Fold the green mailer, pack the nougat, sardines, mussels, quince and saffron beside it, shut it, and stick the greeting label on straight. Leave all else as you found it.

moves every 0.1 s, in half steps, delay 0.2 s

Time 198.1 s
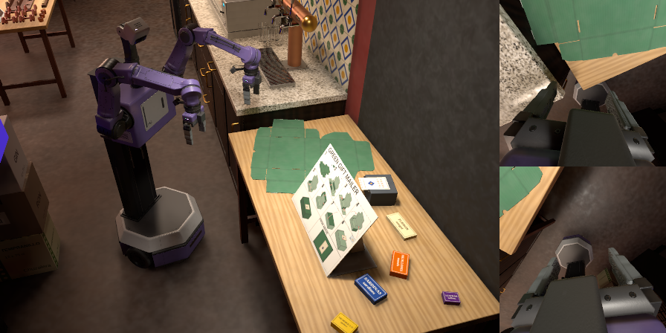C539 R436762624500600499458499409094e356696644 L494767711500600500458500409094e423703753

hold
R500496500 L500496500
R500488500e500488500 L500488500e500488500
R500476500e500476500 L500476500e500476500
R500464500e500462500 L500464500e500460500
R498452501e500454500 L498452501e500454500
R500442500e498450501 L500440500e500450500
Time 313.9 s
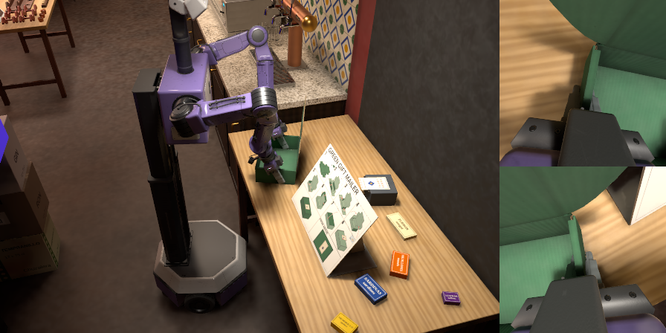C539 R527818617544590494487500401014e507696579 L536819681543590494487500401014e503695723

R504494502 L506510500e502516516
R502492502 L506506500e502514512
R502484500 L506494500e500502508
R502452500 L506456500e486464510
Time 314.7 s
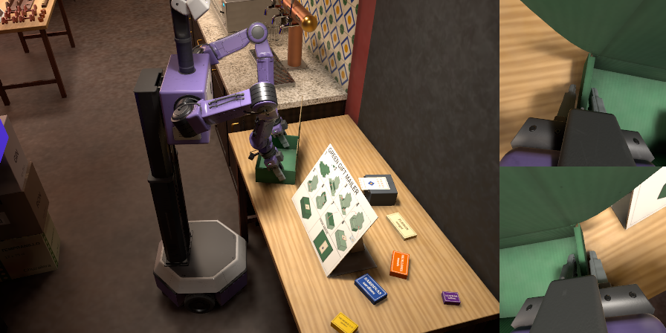C539 R528810617545589494487500401027e505689578 L537812681544590494486500401027e501689723

R493416458500500500534 L474378504504508510506e399364432
R495448460 L466396505506510514500e391378406
L468414503506510512500e401410426
L468426503506512512508e426448505
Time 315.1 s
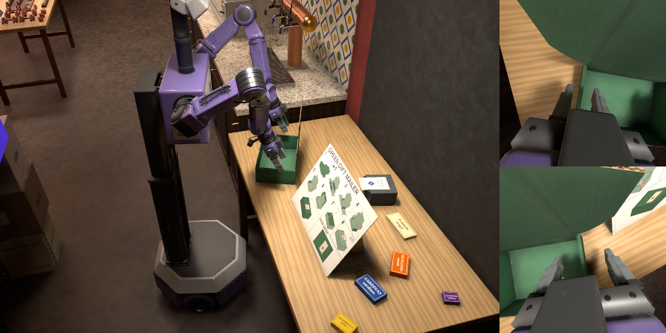C539 R527791614545589494487500401081e495673570 L534789682542590493484501401037e487666718

L466422505506514514500e442478599
L456408507508518520512
L460390501508522524500
L472380488510526524514
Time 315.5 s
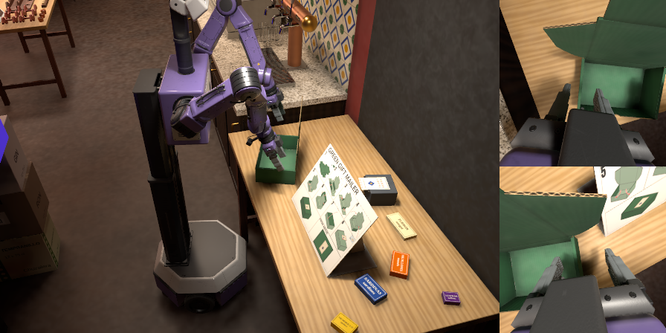C539 R527788611545589494487500401081e492671567 L528774682536593495477503403045e472654716

R498500496 L482380478508532518500e467518575
L488388472504538512508e475522564
L476402480498542506500e475538582
L458416493492544500508e472556598
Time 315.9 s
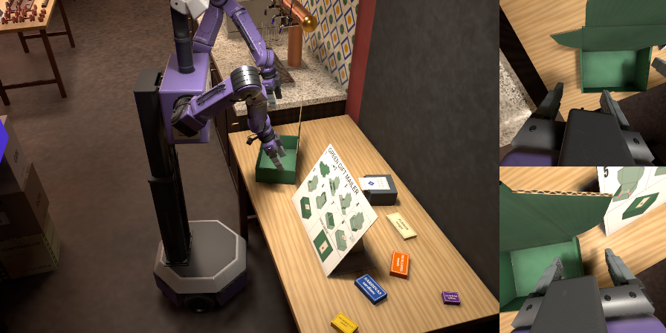C539 R527788612545589494487500401081e492671568 L523754681523597495463505407071e463655736

L438426507490546498500e468574612
L430430511488546496500e466584607
L442446509492536496500e475572580
L468470503
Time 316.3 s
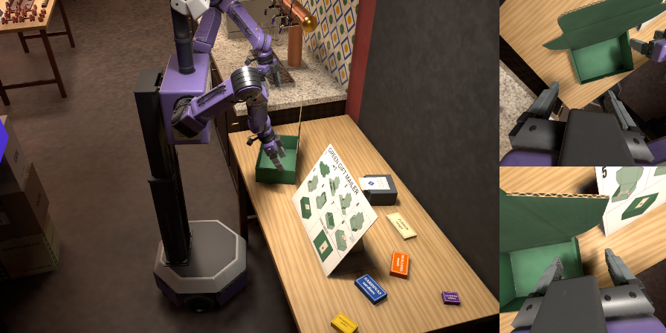C539 R527788611545589494487500401081e492671567 L516738679520597487440502420087e458664752

L488490500498508500500
hold
hold
hold
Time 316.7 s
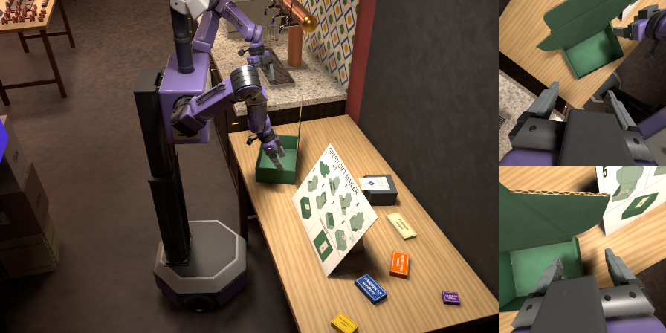C539 R527788611545589494487500401081e492671567 L509731680520596480428501431087e455673763

hold
hold
R500500500 L498500500
hold
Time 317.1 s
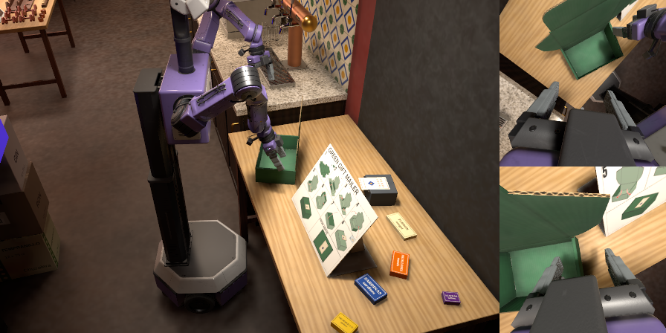C539 R527788611545589494487500401081e492671567 L509731680519596480428500431087e455673763

hold
hold
hold
B500500497
B500500491
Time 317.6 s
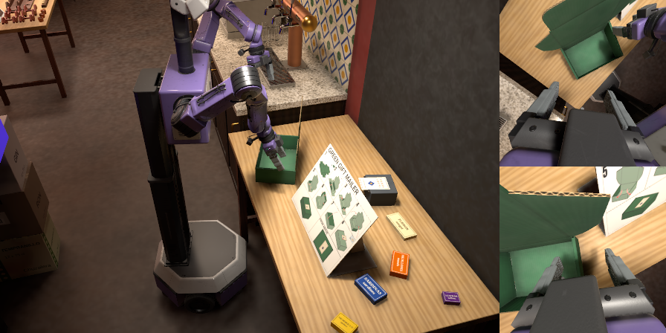C539 R527788611545589494487500401081e492671568 L508731680519596480428500431087e454673763

B501500483
B501500477
R500500498 B501500471
B501500465
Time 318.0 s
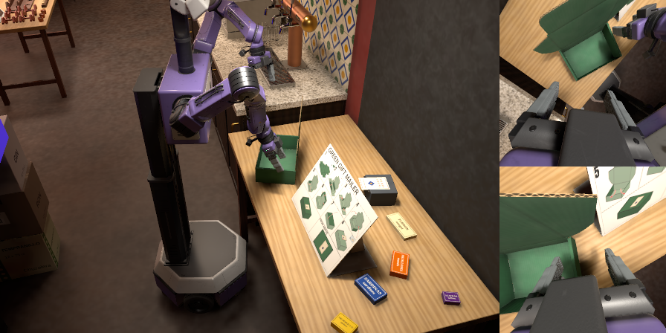C539 R526788608545589492484500401081e490671566 L510731678519596479425500433087e457673762

R498500498 L500500498 B502500459
B502500453
B502500448
B502500443
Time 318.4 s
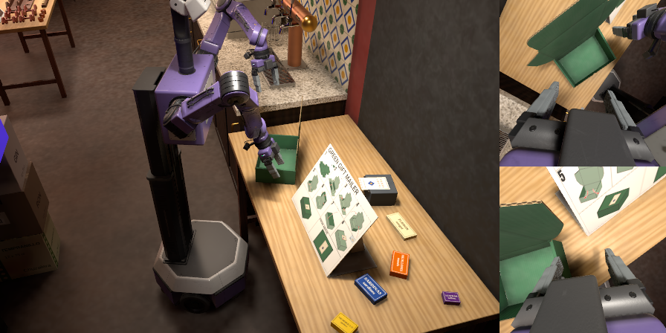C539 R522788597544589488474500404081e483671559 L513731668516596477419500441087e469673758

B502500438
B502500433
B503500429
L499500498 B503500425
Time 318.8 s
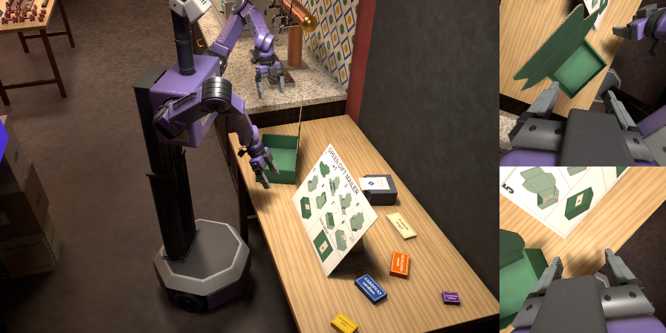C539 R513788580541589481458500409081e469671550 L517731651512596475410500456087e487673748

R499500498 B503500422
B503500419
B503500416
B503500413
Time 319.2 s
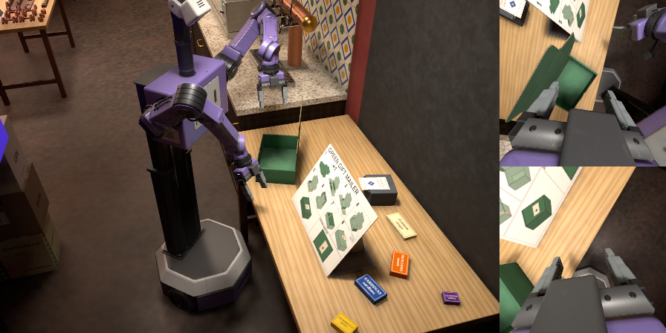C539 R498788561536589472439500421081e449671541 L517731630506596473403500476087e509673731

B504500412
B504500411
B504500410
B503500410
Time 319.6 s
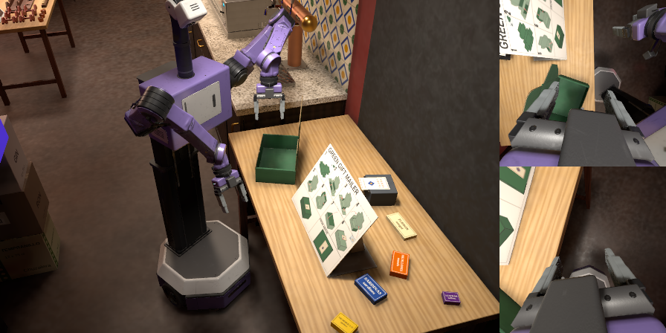C539 R476788544528589464421500438081e424671537 L511731606500596472400500501087e528673706

B503500410
B503500411
B504500412
B504500414
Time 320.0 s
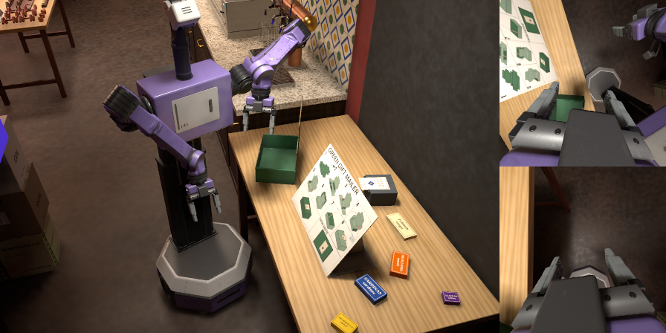C539 R450788533518589458408500460081e397671539 L500731583492596473404500527087e542673676

B503500415
B503500418
B503500421
B503500425
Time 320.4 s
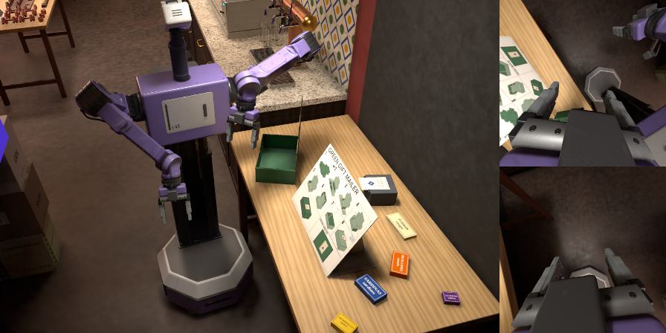C539 R423788528507589455401500484081e373671548 L483731565486596476413500550087e547673645

B503500428
B503500433
B503500438
B502500443
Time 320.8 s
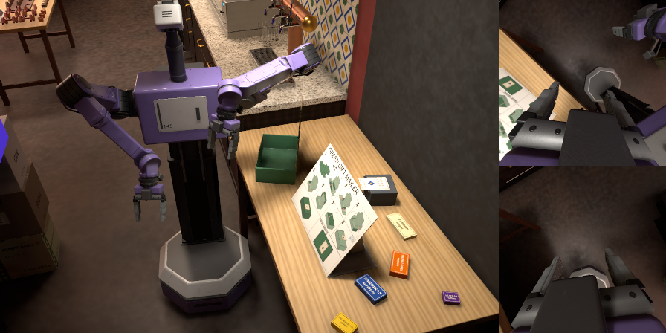C539 R399788530497589455400500506081e354671560 L466731553481596479426500567087e545673617

B502500448
B502500453
B502500459
R502500500 L502500500 B501500465
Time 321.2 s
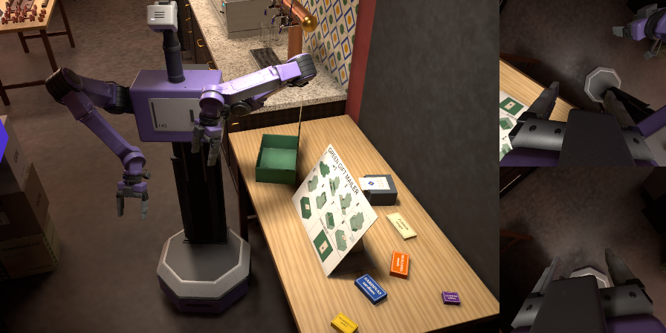C539 R381788535490589456402500522081e342671572 L451731547478596483437500578087e539673596

B501500472
B501500478
B501500484
R502500498 L502500502 B501500490
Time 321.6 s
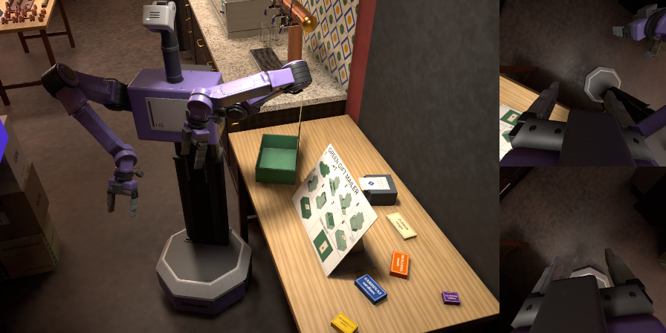C539 R372788539486589457405500531081e335671580 L442731544477596485445500584087e534673583

B501500497
L502500500 B503500505
B506500513
B510500522
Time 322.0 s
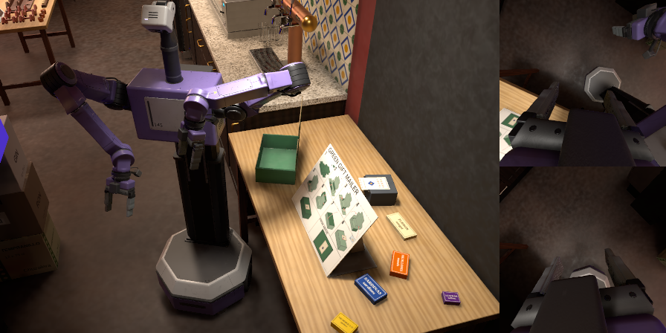C539 R369788540485589457406500533081e333671583 L440731544476596485447500585087e532673580

R502500498 B515500530
L502500498 B519501538
B523501545
B526501551
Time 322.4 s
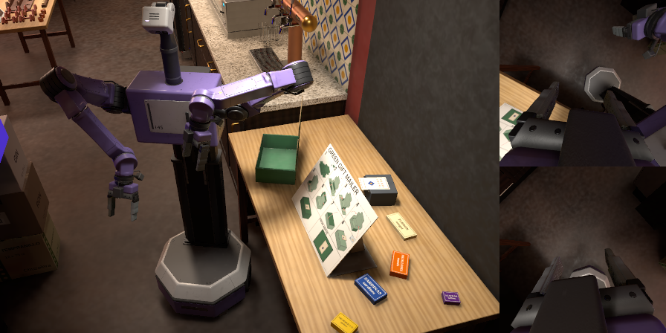C539 R375788532488589456404500527081e336671574 L446731540477596483442500581087e535673582

R502500500 B530501557
R502500500500498500500 B533502564
B536502571
B538503575
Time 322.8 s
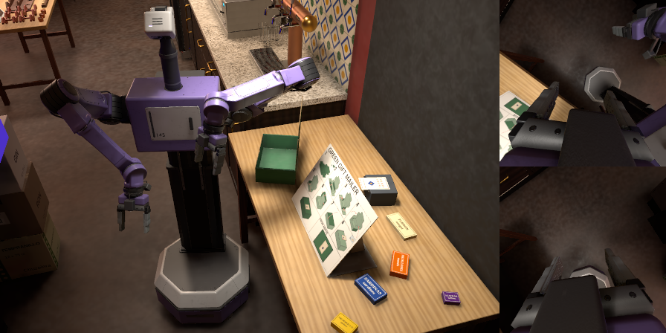C539 R391788514495589455401500511081e345671551 L460731534480596480430500571087e541673588

B540503578
L504500501 B541503581
R502500500 L504500501500498500500 B543503583
R502500501 B544504587
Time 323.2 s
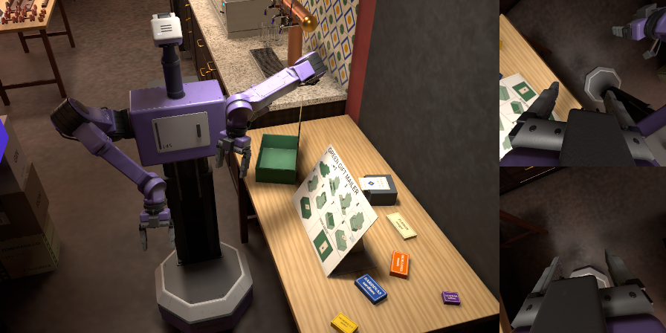C539 R418788494505589455401500489081e364671521 L481731528485596476416500554087e548673599

B544504588
L502500501 B544504587
B544504584
B543504584
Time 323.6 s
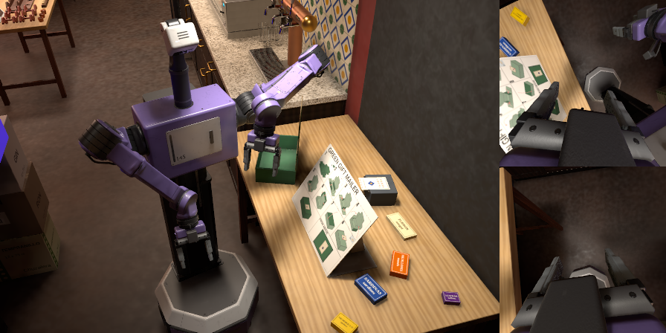C539 R454788479516589458407500464081e394671492 L506731527492596473405500530087e552674613

L499500502 B542504581
B540503578
B538503574
B536503570
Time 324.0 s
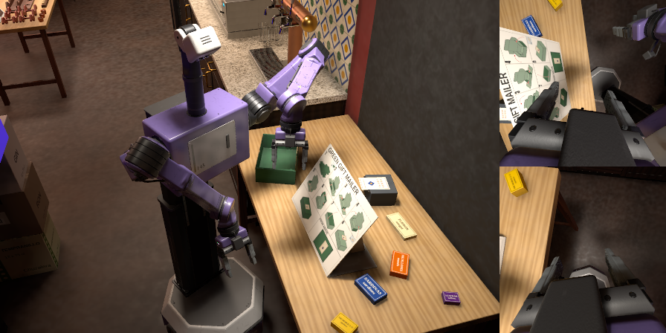C539 R490788473526589463418500443081e430671471 L529731532498596472400500507087e554673627

B534503565
B530502558
B527502552
R497498499 B523502545
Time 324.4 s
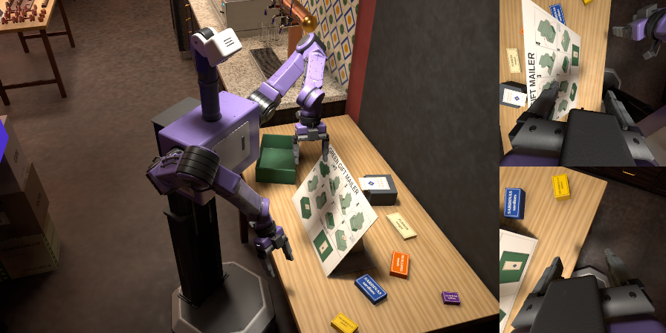C539 R521788475533589469431500427081e463671460 L547731541504596472401500486087e552673638

L497498499 B520501539
B516501530
B512501524
R497500499 B507501516
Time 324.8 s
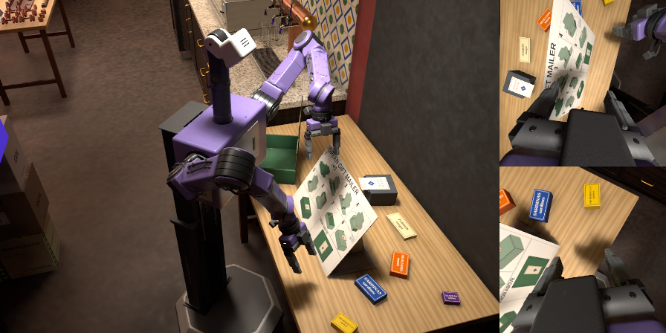C539 R540788479536589473441500419081e486671457 L557731548507596473403500474087e550673646

L497500499500502500500
hold
hold
R497500499500502500500
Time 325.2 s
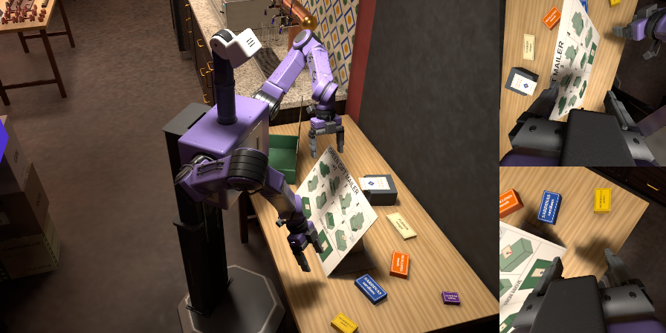C539 R545788480537589474444500417081e494671457 L560731549508596473404500471087e549673648

hold
hold
hold
hold
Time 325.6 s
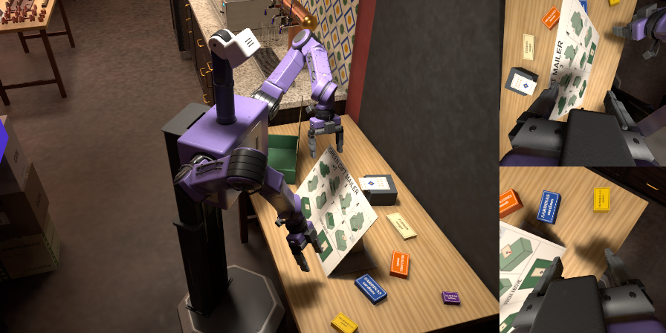C539 R544788480537589474443500418081e494671457 L560731550508596473404500472087e549673648

hold
R517508467505504506500 L539508507e521530506
R535516434510508511500 L583518515e531546509
R551520408514512515500 L616528519e534550510
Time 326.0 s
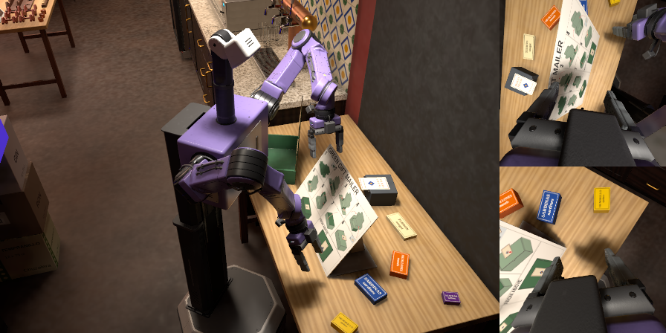C539 R544788480537589474443500418081e494671457 L560731550508596473404500471087e549673648

R554522405515514517500 L622534516e528536502
R553520403515514517500e492542457 L618540514e528528493
R549520405515514517500e494554452 L612546510e529524486
R546520404515512517500e496564451 L609554505501498497500e528514475
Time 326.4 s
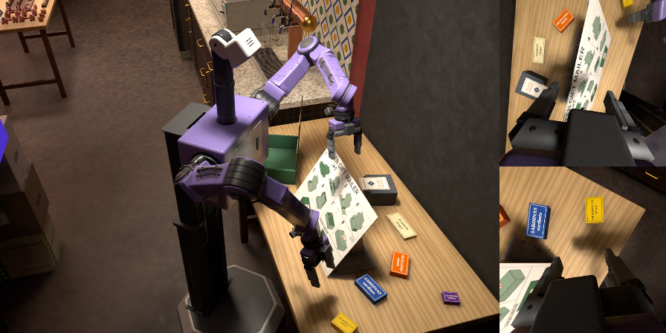C539 R553792465527594479437501422081e492674452 L579736553507596473404499472087e554681649

R549520405515512517500e501570457 L607560501
R552520406514512515500e507574465 L605568496
R548520412514512515500e515574475 L599574494499498498500
R533514439 L593580490
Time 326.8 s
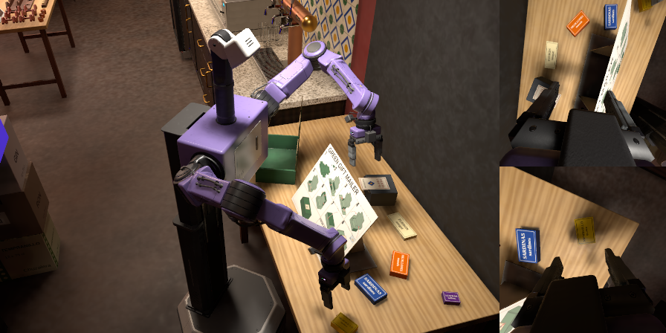C539 R562795448515598487431501428081e491685443 L598746554508596474404500471087e560684645

R515506471504504505500 L590584487499498498500
L583590484
L578592482
L573596482499498498500
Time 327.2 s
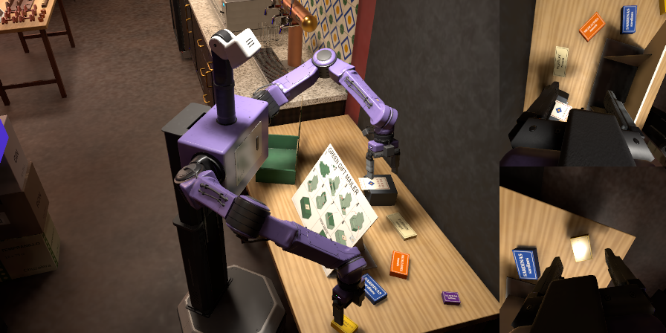C539 R567798438508599492428500431081e494695440 L615760552507596474404499470087e567688637

L573598480
L571600481e534560439
L569602482e530568439
L565602484e526574436
